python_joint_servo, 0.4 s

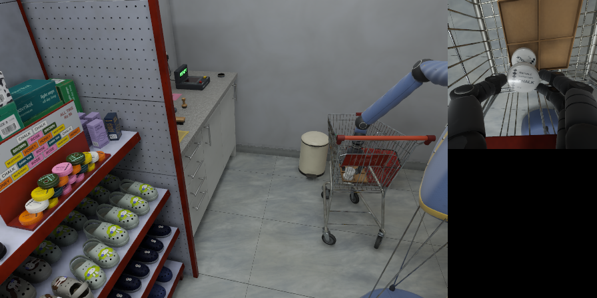R joints 68 64 -125 78 -32 0 -93, 570 -692 540, 4 2 -100, -94 -34 -4, 59, tips 0 -41 176, 15 41 178, -15 40 178. Torso joints 773. Base. Camera 193 1135 1803, 53 -66 -53, -80 -60 -5
arm.servo_j([1.182, 1.122, -2.182, 1.363, -0.552, 0.005, -1.620])
arm.gripper.move(0.059)
arm.move_thumb(0.000, -0.041, 0.176)
arm.move_index(0.015, 0.041, 0.178)
arm.move_middle(-0.015, 0.040, 0.178)
torso.move(0.773)
base.move(0.000, 0.000, 0.000)

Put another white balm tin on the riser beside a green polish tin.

arm.servo_j([1.330, 1.251, -2.141, 1.449, -0.726, 0.012, -1.648])
arm.gripper.move(0.045)
arm.move_thumb(0.000, -0.030, 0.174)
arm.move_index(0.015, 0.031, 0.176)
arm.move_middle(-0.015, 0.031, 0.176)
